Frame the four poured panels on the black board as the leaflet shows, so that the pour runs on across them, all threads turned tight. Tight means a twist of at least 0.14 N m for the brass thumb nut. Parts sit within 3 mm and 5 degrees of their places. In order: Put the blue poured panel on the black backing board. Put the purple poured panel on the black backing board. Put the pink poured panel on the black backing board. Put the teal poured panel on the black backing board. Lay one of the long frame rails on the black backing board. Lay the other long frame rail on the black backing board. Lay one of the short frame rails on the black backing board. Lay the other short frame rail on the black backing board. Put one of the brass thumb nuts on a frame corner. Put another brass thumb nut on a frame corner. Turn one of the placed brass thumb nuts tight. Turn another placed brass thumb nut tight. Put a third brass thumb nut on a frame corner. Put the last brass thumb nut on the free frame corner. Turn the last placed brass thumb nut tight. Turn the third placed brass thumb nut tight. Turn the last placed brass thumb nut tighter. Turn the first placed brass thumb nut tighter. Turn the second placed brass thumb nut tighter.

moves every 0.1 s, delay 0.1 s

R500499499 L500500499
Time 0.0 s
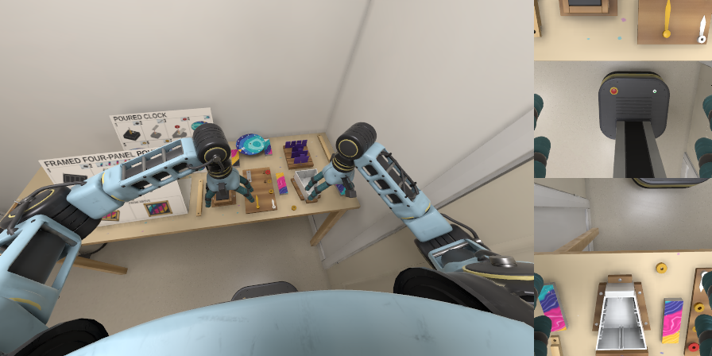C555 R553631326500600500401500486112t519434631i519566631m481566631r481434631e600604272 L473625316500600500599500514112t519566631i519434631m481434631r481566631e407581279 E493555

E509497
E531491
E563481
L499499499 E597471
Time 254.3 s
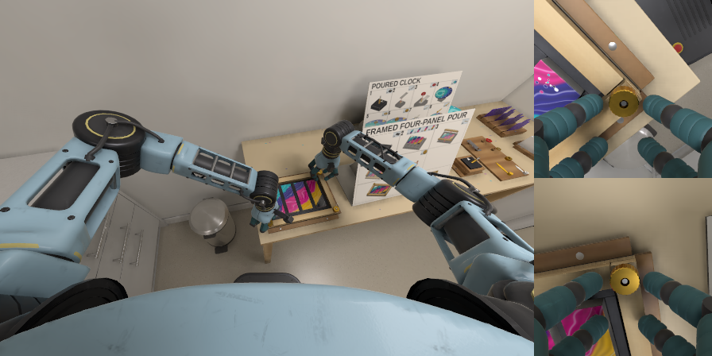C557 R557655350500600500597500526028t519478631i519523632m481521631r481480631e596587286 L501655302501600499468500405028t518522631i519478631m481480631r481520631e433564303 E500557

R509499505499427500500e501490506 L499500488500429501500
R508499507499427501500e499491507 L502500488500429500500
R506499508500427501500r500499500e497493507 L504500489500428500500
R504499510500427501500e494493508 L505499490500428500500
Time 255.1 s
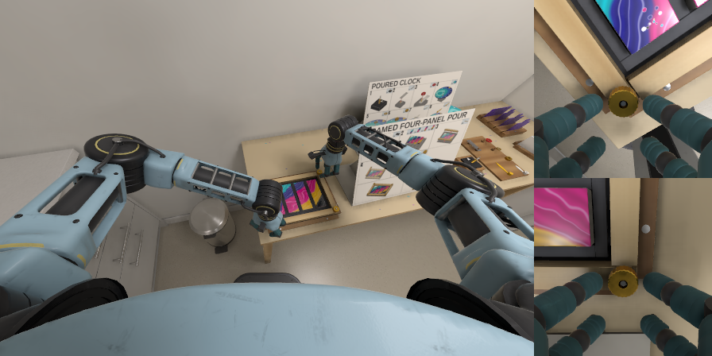C557 R561655357500600499456501590028t519478631i519522631m481521631r481478631e594581291 L504655296500600500598499482028t518522631i519478631m481479631r481522631e432575300 E500557

R491498507500427501500 L510500500500429500500
R490499505500427500500 L510500502500429500500
R489499503500427500500 L509500504500429501500
R488499501500427500500e491494507 L508500507500429500500
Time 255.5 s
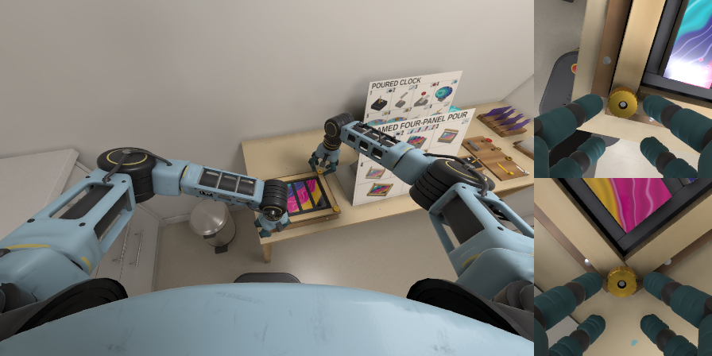C557 R557655359500600499403500523028t519478631i519522631m481521631r481478631e590580293 L508655297500600499578500563028t518522631i519478631m481478631r481522631e433581298 E500557

R488499498500427500500 L506500508500429500500
R488499496500427501500 L503499510500429500500
R489499493500428501500 L501499510500429500500
R491499491500428500500 L499500511500429500500
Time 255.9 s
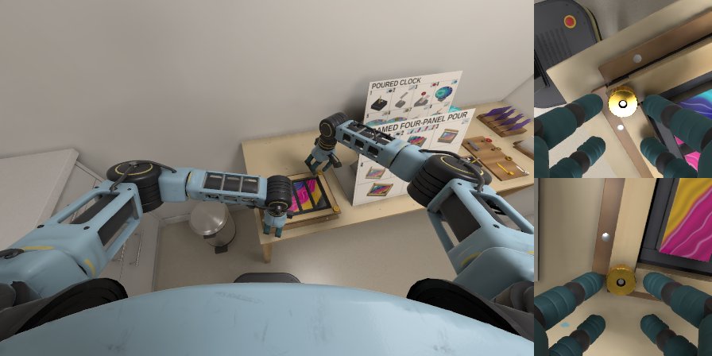C557 R553655358500600499427500431028t519478631i519522631m481521631r481478631e589579294 L510655301500600499492501600028t518522631i519478631m481478631r481522631e434587294 E500557

R493499489500427500500 L496500510500429500500e497513491
R495499488500427500500 L494500509500429501500e496512491
R498499488500427500500 L492500507500429500500
R500499488500431500500e508494499 L491500506500433500500
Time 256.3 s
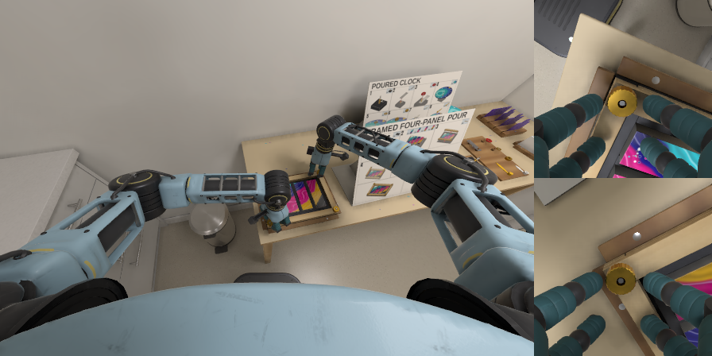C557 R552655355500600500496500400028t519478631i519522631m481521631r481478631e592578293 L508655304500600499426501568028t518522631i519478631m481478631r481522631e433592291 E500557

R500499491499452500500 L493500503500453500500
R500499495499475500500 L496500501500475500500
R500499498
hold
